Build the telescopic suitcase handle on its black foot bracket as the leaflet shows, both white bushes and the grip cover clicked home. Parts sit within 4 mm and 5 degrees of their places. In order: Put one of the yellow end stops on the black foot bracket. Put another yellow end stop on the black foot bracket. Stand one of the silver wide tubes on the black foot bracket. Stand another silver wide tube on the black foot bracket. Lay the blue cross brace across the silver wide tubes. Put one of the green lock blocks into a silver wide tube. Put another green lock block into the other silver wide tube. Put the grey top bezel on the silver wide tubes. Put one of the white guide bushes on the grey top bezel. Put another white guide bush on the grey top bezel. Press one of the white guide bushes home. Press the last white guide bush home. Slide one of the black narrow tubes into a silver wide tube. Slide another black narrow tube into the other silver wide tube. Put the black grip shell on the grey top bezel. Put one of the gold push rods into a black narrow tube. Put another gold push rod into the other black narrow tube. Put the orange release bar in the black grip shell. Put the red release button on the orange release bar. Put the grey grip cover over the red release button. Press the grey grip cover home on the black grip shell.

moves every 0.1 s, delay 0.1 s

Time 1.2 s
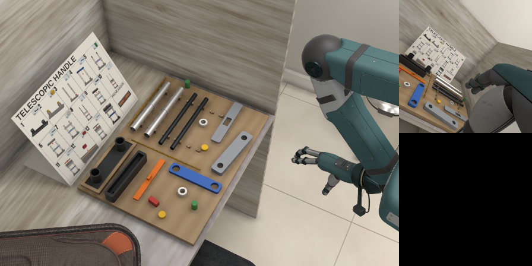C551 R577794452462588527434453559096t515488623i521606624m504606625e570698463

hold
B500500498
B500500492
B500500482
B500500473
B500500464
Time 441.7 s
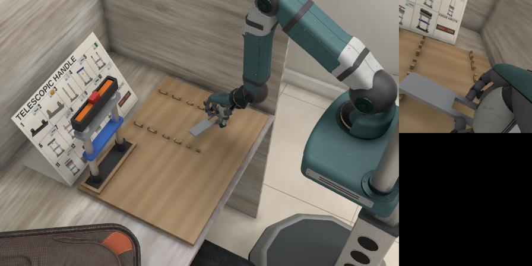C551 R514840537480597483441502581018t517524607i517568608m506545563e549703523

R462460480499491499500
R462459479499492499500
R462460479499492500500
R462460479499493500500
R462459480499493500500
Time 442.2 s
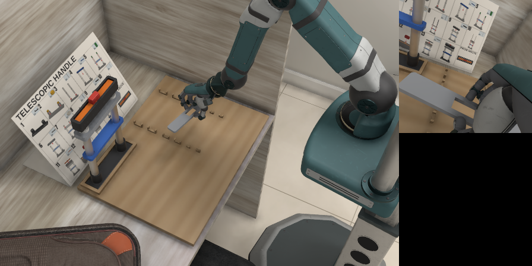C551 R495819527483597480430503571018t517524607i517568608m506545563e553687508

R463459480499494500500
R463459479500494501500
R463458479500494501500
R463458480500494501500
R464459480499495501500
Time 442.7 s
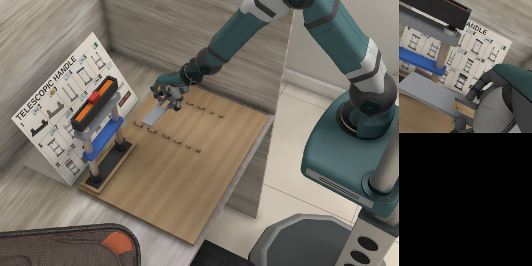C551 R476798517485596477422503563018t517524607i517568608m506545563e558678498

R464459480499495501500
R464459480499496501500
R464460480500496501500
R462462482499496501500
R459466484499497500500
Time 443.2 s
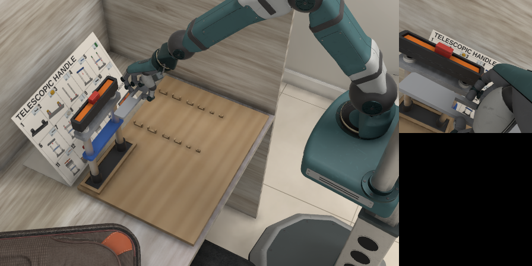C551 R457778508486596475417502556018t517524607i517568608m506545563e560675492

R456474486498498498500
R453481489498498497500
R459491492498499497500
R468499495499500498500
R480503497499500499500
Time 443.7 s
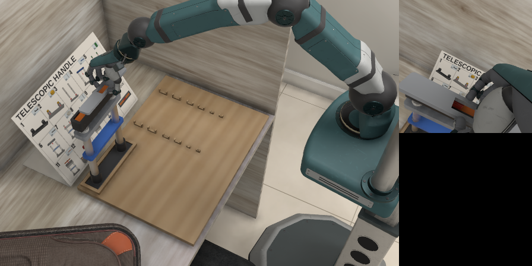C551 R436768502491596472416508554018t517524607i517568608m506545563e550684490

R490504499
R497503499500500500500
hold
R500500500
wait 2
R499502501
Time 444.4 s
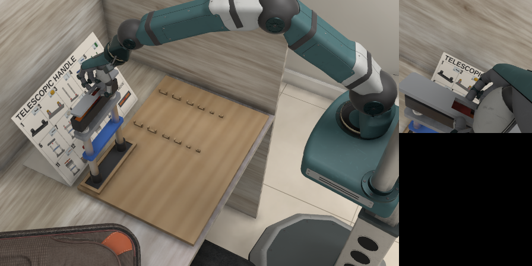C551 R432769502492596472416509554018t517524607i517568608m506545563e545689490

R496504502
R494507503
R494507504501499500500
R497508503
R499506501500500501500
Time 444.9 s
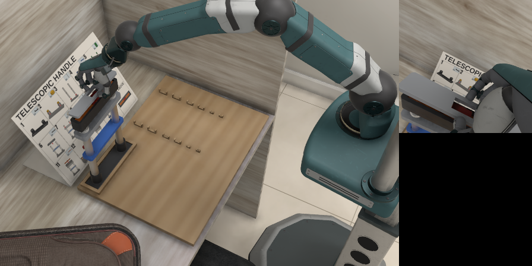C551 R430772503493596472416509553018t517524607i517568608m506545563e543692491

R500506500500500503500
R501506500501500504500
R501506501501500505500
R501504501501500505500
hold
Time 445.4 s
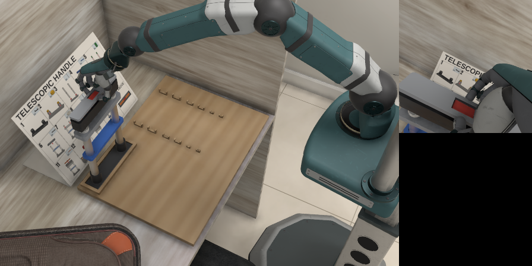C551 R430775503489596473415505553018t517524607i517568608m506545563e543692491

hold
hold
R500501500
R499502500
R499502500
R500502500500501501500
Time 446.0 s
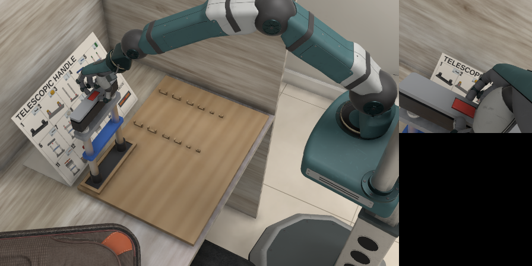C551 R430776503486595474415502553018t517524607i517568608m506545563e544691491

R500501500500501502500
R500501500500500502500
hold
hold
R500501500
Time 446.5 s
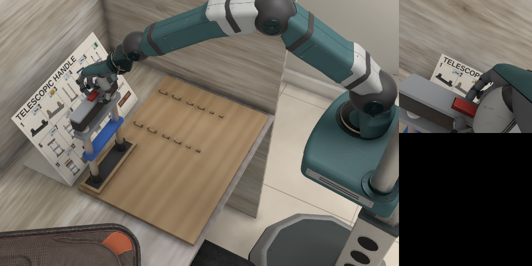C551 R429776503484595474415500553018t517524607i517568608m506545563e544691491

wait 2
Rt500502499i501496498
Rt500501500i500499500
Rt500498500i500502500
Rt499495501i499504500
Rt497492501i499508500m500499503
Rt498493500m500499507
Rt500498499m500499509
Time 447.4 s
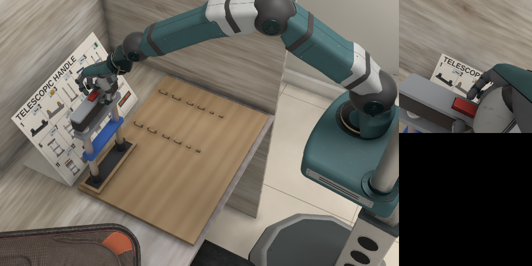C551 R429777503484595474415500553027t516517608i516574608m506544564e544691491

Ri500501500
R500498500m500500505
R500496500
R501491500
R501485500
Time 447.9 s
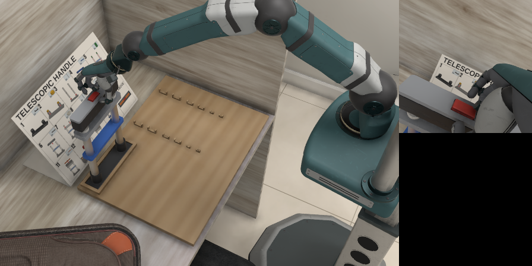C551 R429776503484595474415500553028t516517607i516577608m506543573e544691491

R501481500
R500480500
R500483500
R500488500
R500493500
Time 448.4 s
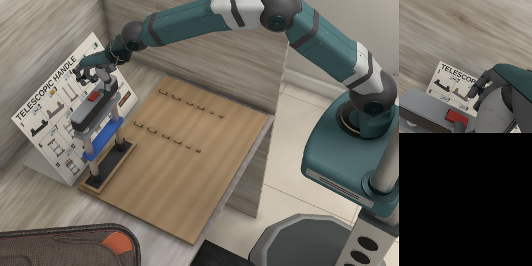C551 R430767503484595474415500553028t516517607i516577608m506544574e546688490

hold
R500499500
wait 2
Rt500500501i500501502
Rt501496508i499507510
Rt501487515i498517516
Rt498477515i499523513
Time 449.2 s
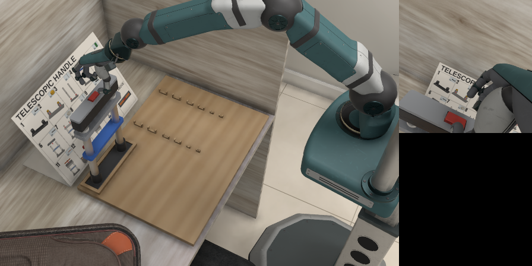C551 R430766503484595474415500553033t517515611i515581615m506544574e547688490

Rt498477509
Rt499484502i501509501
Ri501505500
Rt500497499
hold
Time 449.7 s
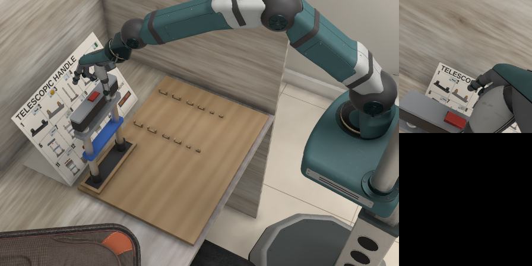C551 R430766503484595474415500553070t516489623i515605624m506544574e547688490

hold
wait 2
R501500501t500508502i500495501
R503499501t500517502i500487501
R505499502501499500500
R507499503502498499500t500512500i500493499
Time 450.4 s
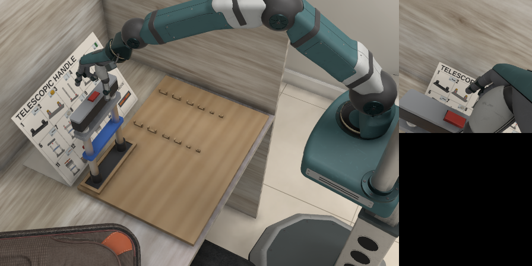C551 R430766503484595474415500553055t515499625i515594627m506544574e547687490

R508499504t500509499i500492499
R508499504502499499500t500510500i500489500
R508499503502499499500t500505500i500488500
R509499503502498499500t500504500i500495500
R508499503502498499500t500502500i500497500
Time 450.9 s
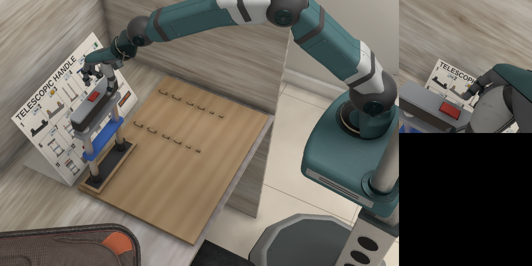C551 R434765505486596476414500551034t515512625i515579626m506544574e549685491

R508499504t500502500
R508498504501499499500t500498500
R508498503502498499500t500503500i500495500
R508500503502498498500i500499500
R507501503t500505499i500496499
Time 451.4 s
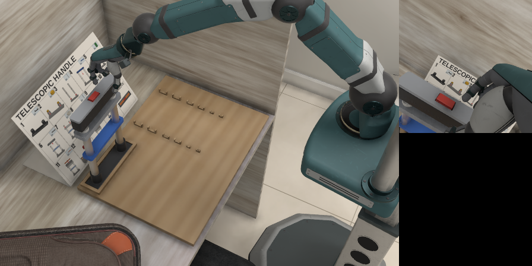C551 R438765507488597479413499549032t515513625i515577626m506544574e552682491

R505505502501499499500t500501500i500502500
R503508501
R501509501
R501507501
R501504500
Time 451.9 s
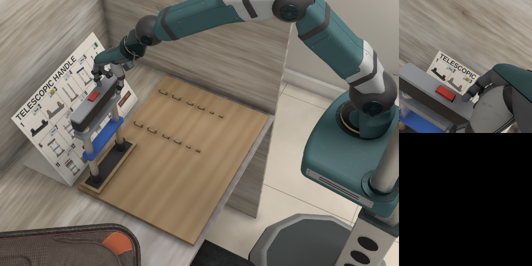C551 R440768508489597480412500547029t515516625i515577626m506544574e552682491

hold
hold
hold
R500501500
R500502500
R500504500
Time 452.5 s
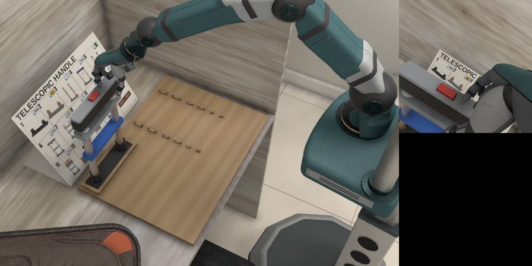C551 R441769508489597480412500547029t515516625i515577626m506544574e552682491

R500505500
R501506500
R501506500
R501508500
R500510500
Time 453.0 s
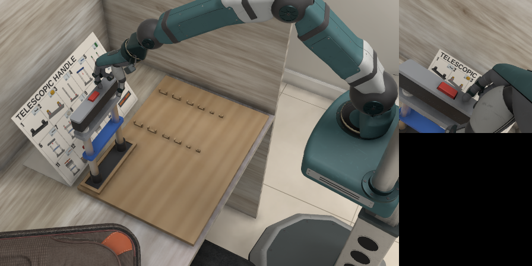C551 R441770508488597480412499547029t515516625i516577625m506544574e552682491

R500513500i499501500
R501514499
R501516498
R501518498
R498501501500500499500
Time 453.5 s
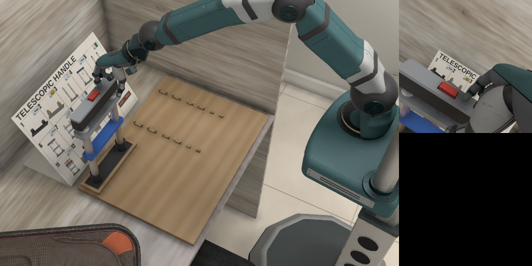C551 R440771508486597481412497547030t515516625i516578625m506544574e552683492

hold
Ri499499501
Ri500499500
hold
hold
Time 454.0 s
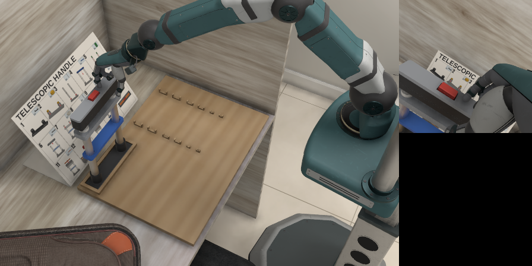C551 R440770508486597481412497547030t515516625i515578626m506544574e552682492

hold
R500501499
R500498499
R500495500
R500489500
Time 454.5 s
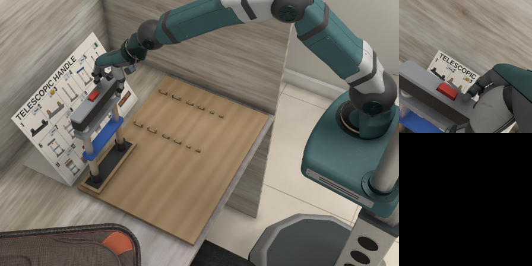C551 R440770508487597481412498547029t515516625i515577625m506544574e552682492

R501487500
R500490500
hold
R500500500
hold
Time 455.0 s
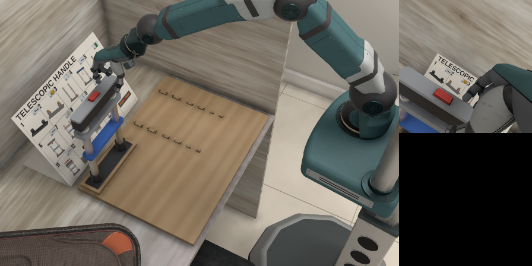C551 R440766508487597481412498547029t515516625i515577625m506544574e553681491

R500500499t500499500i500501500
R495501497499500500500
R489502495
R482503491498500500500
R479505489498500500500
R483508491498500500500
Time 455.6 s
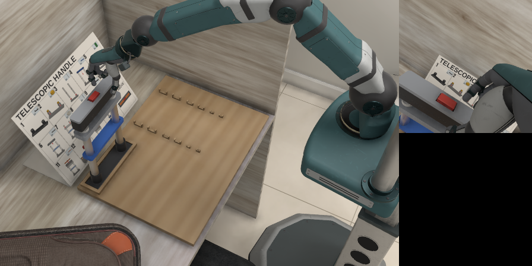C551 R437767507487597480412498547030t515515625i515578625m506544574e550684491

R489511495
R495513497
R498514499
R500511500
R500507500
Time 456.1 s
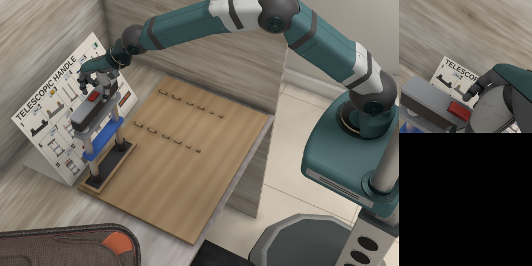C551 R431772503488597478412500547030t515515625i515578625m506544574e545690491

hold
hold
Rt500506500i500495500
hold
Ri500495500
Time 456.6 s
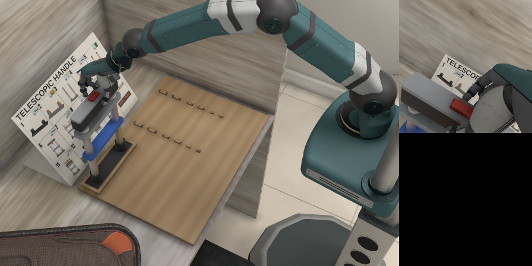C551 R431774503487597478412499547029t515516625i515577625m506544574e545690491

Rt500505500i500495500
Rt500504500
Rt500504500i500495500
Rt500505500i500495500
Rt500502499i500498499
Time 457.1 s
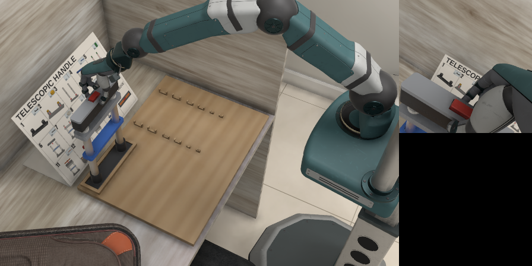C551 R431774503487597478412499547019t515523625i515570625m507544574e545690491

Rt500504499i501497499m500500498
Rt500506499i501495499m500500497
Rm500500497
Rt500505499m500500497
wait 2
R500500501
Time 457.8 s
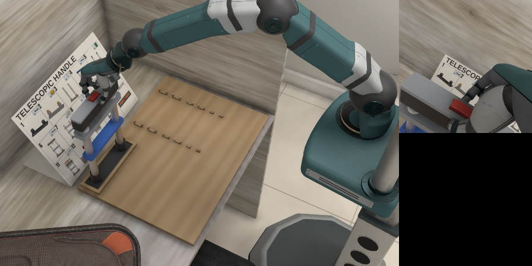C551 R431774503487597478412499547017t515524624i515570625m507544569e545690491

R501500501
R501500502
hold
hold
Rt500504499i500496499m500500499
Rt500501500i500499500
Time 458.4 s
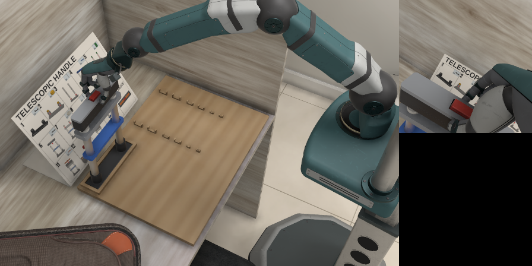C551 R431774504487597478412499547017t515524624i515570625m507544569e545690491

Rt500499500i500501500m500500501
Rt500497500i500503500m500500501
Rt500497500i500503500
hold
Rm500500502
Rt500499500m500500503
Rm500500504
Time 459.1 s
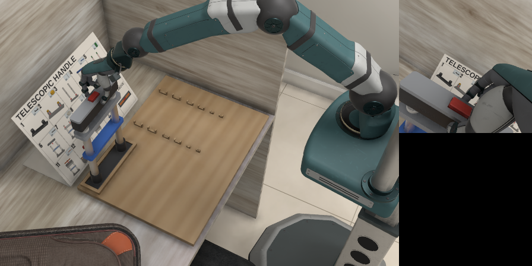C551 R431774504487597478412499547022t515521624i515573625m507544570e545690491

hold
hold
hold
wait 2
R501499500500500499500
Rt500498500i500501500
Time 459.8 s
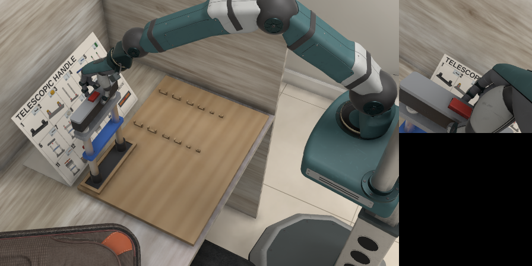C551 R431774504487597478412499547023t515521624i515573625m507544574e545690491

hold
R501500500t500497500i500503500
hold
hold
hold
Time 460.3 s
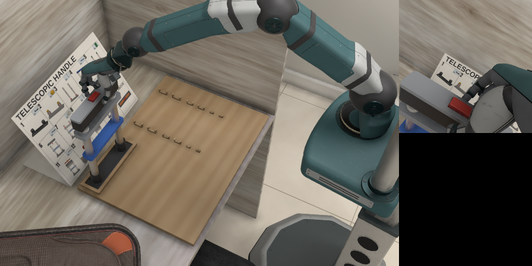C551 R431774504488597478412500547027t515518624i515576625m507544574e545690491

Rt500497500i500502500
hold
Rt500498500
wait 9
R499500500
R499500499499501500500
R499500499
R499500499
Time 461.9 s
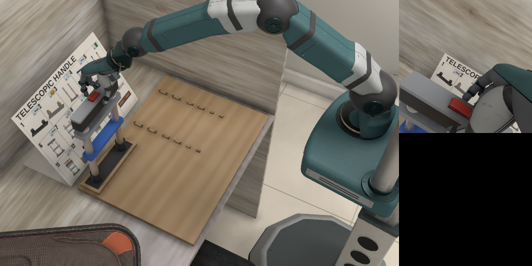C551 R431774504488597478412500548031t515515624i515578625m507544574e545690491

R499500499
hold
hold
Rt500506500i500495500
hold
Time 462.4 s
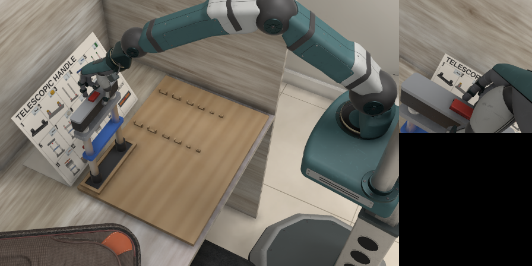C551 R431774503488597477412501548030t515515624i515578625m507544574e544690491

Ri500495500
Rt500504500i500495500
Rt500504500i500495500
Rt500504500i500495500
Rt500504500i500494500
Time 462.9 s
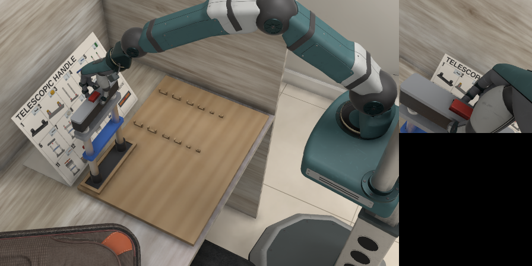C551 R431774503488597477412501548019t515523625i515570626m507544574e544690491

Rt500502499i500497499
Rt500504499i500496499m500500498
Rm500500497
Rt501506499i501495499m500500497
Rm500500497
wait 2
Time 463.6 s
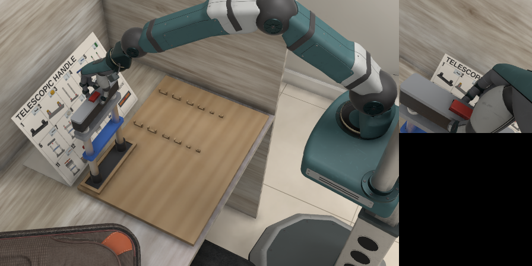C551 R431774503488597477412501548018t515523624i515569625m507544571e544690491

R501500501
R501500502
R501500502
R501500502
hold
R500500500t500504500i500496500m500500499
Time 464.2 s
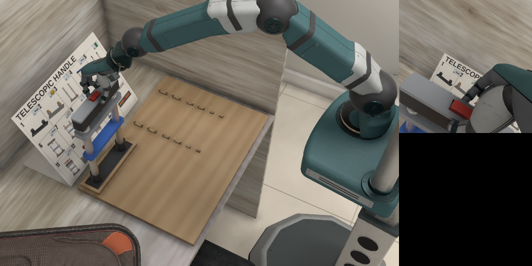C551 R431774504488597477412500548018t515524624i516569625m507544569e545690491

Rt500501500i500499500
Rt500499500i500501500m500500501
Rt500497500i500503500m500500501
Rt500497500
hold
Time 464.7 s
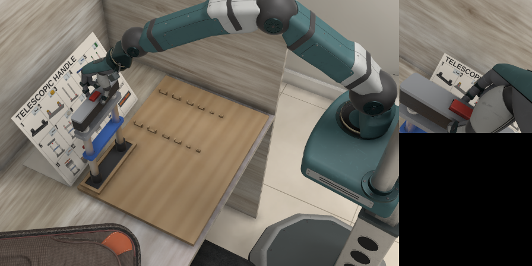C551 R431774504488597477412500548021t515522624i515571626m507544570e544690491

Rt500499500i500502500m500500502
hold
Rm500500503
Rm499500503
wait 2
Rm500500501
R501499500
R503499499
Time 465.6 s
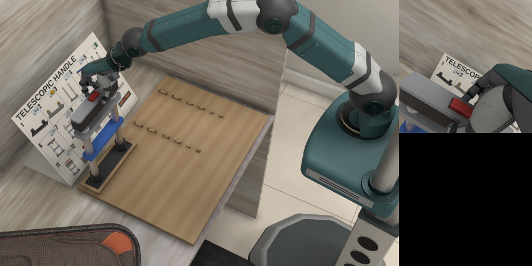C551 R431774504488597477412500548023t515520624i515573626m506543574e544690491

R505500498500499500500
R506500497
R507499497
R507499497
R505500497
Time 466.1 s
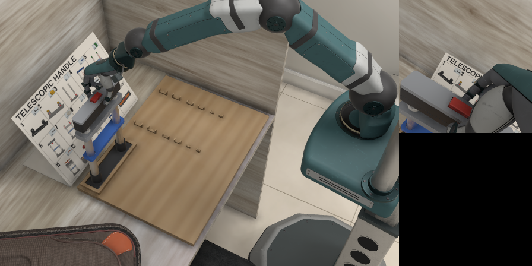C551 R433774503488597478412500548023t515520624i515574626m506543574e546688490

hold
R500500500
R498500501
R496500502
R495500503501500500500
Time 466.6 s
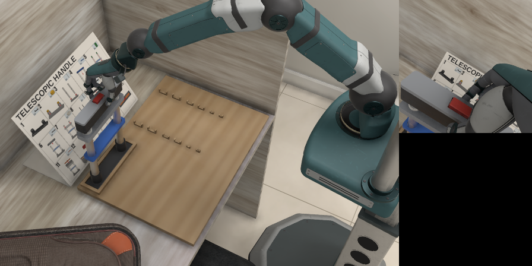C551 R434774502488597477412500547023t515520624i515574626m506543574e547688490

R496500503
R497500502
R498500501
R498500501
hold
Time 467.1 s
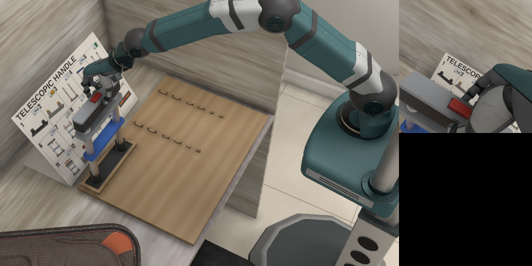C551 R432774503488597478412500547024t515520624i515574626m506543574e545689491

R499499501
R499499501
R499500501
hold
R499500500
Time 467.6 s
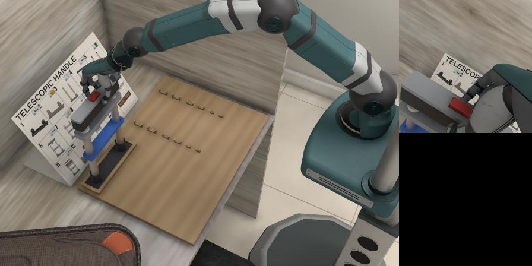C551 R431774504488597478412500547024t515520624i515574626m506543574e545690491

Rt500499500i500501500
hold
R500500501
hold
Rt500498500i499502500
hold
Rt500498500i500502500
hold
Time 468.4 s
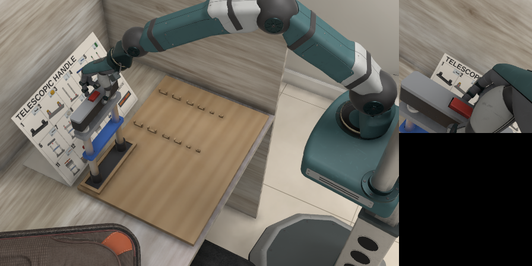C551 R431774504488597478412500547027t515518624i515576626m506543574e545690491

hold
hold
Rt501498500i500502500
hold
Rt500498500
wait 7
R500497499
R499494499
R499490499
R499486499
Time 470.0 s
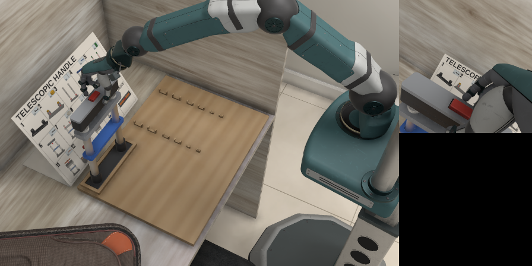C551 R431773504488597478412500547031t515515624i515579626m506543574e545690491

R499484499500500501500
R500486500
R500492500500500500500
hold
hold
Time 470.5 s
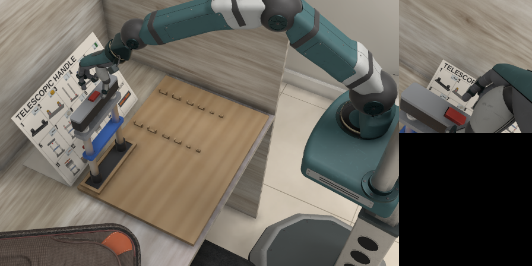C551 R431767503488597478412499547031t515515624i515579626m506543574e547688490

hold
R501496500
R501492500
R504486500
R509482499
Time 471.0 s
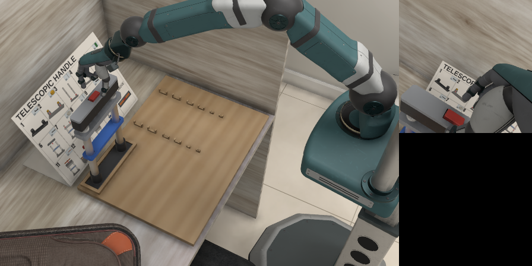C551 R431765503488597478412500547031t515515624i515579626m506543574e547687490

R518479498
R528477497
R537479496
R543482495
R541485494
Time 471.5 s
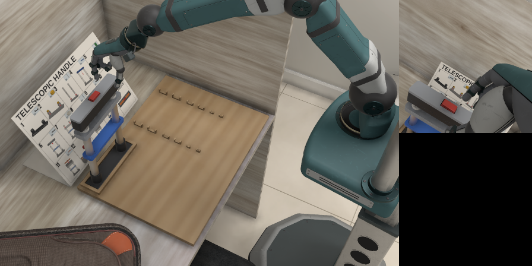C551 R444754502487597478412499547031t515515624i515579626m506543574e558677489

R536487495
R526491497
R516494498500500499500
R507498499
R502499500
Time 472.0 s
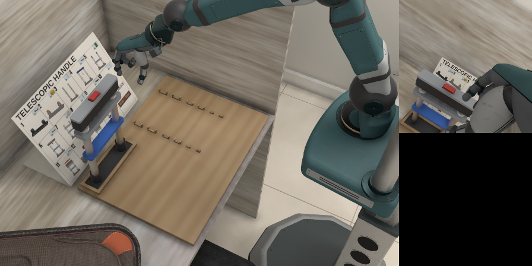C551 R458749500487597478412499547031t515515624i515579626m506543574e572667486

hold
hold
hold
hold
hold
